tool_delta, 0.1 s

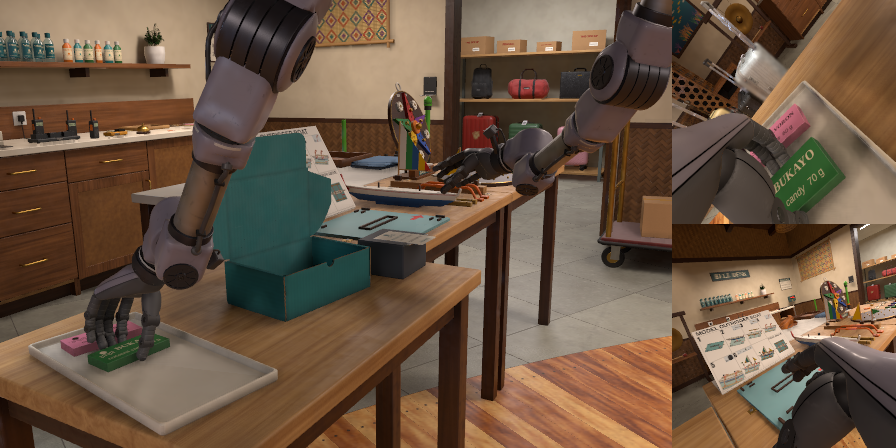R 237 222 1409, -80 57 16, 5 -20 98, 96, tips 15 -12 123, 26 105 124, 5 106 125, -16 106 122, -40 102 103. L -323 385 892, -15 98 -15, 77 2 -63, 48, tips 15 -15 124, 23 -79 125, 5 -78 125, -13 -74 122, -34 -73 110. Base. Camera 406, 0 22 98, 100 2 0

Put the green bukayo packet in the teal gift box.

R499500499 L500502501499500500485t500486498i499510499m500507499r500504500l501502500 B500500500
